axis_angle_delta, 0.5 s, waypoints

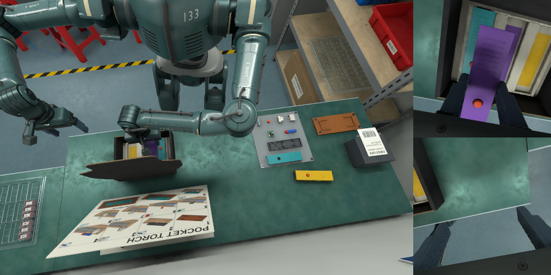R 378 -361 175, 1 0 -100, 26 -97 0, 93. L 370 -85 113, 1 0 -100, 26 -97 1, 37. Base. Camera 589 161 819, -35 -5 -94, -12 99 -1

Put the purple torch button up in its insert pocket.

right position: 0.0 0.0 0.0
left position: 3.4 -3.7 -6.0; rotation: -0.15 -0.18 0.97 0.5; gripper: 2.7
